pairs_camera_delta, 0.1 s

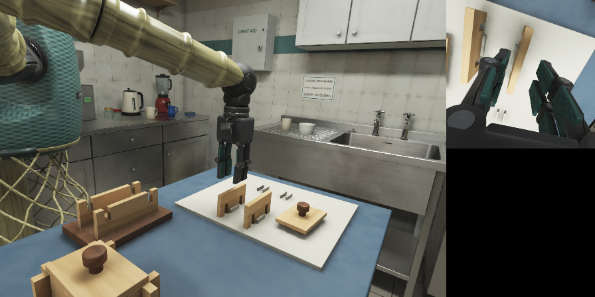R 24 62 685, -5 97 25, -80 -19 57, 38. Base. Camera 349, 4 -97 -25

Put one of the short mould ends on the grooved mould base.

position x=+4 y=+5 z=+2 rotation rx=+0.2 ry=+0.0 rz=-0.5 | base forward=+0 left=+0 turn_left=+0.0
